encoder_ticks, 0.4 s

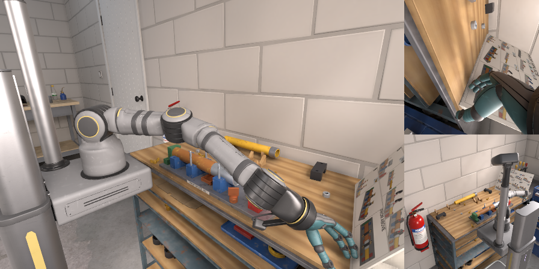R joints 46 88 -71 56 -49 -52 46, 294 -633 37, -6 -64 -77, 100 -10 0, 54, tips 13 6 105, 18 72 105, 3 74 105. Torso joints 576. Base. Camera -130 -712 411, 63 72 -28, 75 -66 -4
2566,3054,1244,2690,1496,1451,2569,54,13,6,105,18,72,105,3,74,105,576,0,0,2048

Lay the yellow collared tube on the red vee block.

2533,3032,1218,2747,1498,1419,2574,55,13,7,105,18,72,105,3,74,106,574,0,0,2048
